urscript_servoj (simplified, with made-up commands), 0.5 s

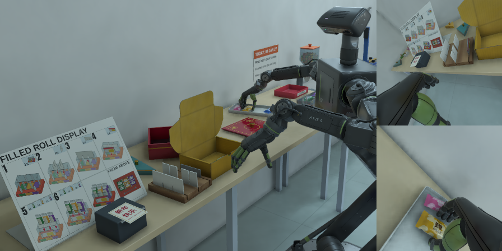R joints 120 110 -128 76 84 -39 0, 309 -723 19, 3 -1 -100, 87 -49 3, 49, tips 15 15 124, 21 79 125, 4 79 125, -13 80 121, -28 82 109. L joints 65 80 -60 125 64 -70 47, 439 328 148, 0 -1 -100, -100 -1 0, 96, tips 15 12 123, 21 -106 124, 4 -106 125, -13 -107 122, -28 -104 102. Torso joints 393. Base. Camera 623 1549 740, 2 -94 -34, -100 0 -5
right: servoj([2.0862, 1.9150, -2.2368, 1.3259, 1.4627, -0.6832, -0.0069])
right: rq_move(125)
right: set_thumb([0.015, 0.015, 0.124])
right: set_index([0.021, 0.079, 0.125])
right: set_middle([0.004, 0.079, 0.125])
right: set_ring([-0.013, 0.080, 0.121])
right: set_little([-0.028, 0.082, 0.109])
left: servoj([1.1270, 1.4022, -1.0437, 2.1747, 1.1083, -1.2144, 0.8189])
left: rq_move(0)
left: set_thumb([0.015, 0.012, 0.123])
left: set_index([0.021, -0.106, 0.124])
left: set_middle([0.004, -0.106, 0.125])
left: set_ring([-0.013, -0.107, 0.122])
left: set_little([-0.028, -0.104, 0.102])
set_torso([0.393])
set_base([0.000, 0.000, 0.0000])

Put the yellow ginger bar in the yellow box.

right: servoj([2.0864, 1.9145, -2.2399, 1.3251, 1.4636, -0.6818, -0.0074])
right: rq_move(140)
right: set_thumb([0.016, 0.015, 0.124])
right: set_index([0.022, 0.073, 0.126])
right: set_middle([0.003, 0.073, 0.127])
right: set_ring([-0.014, 0.073, 0.123])
right: set_little([-0.029, 0.070, 0.110])
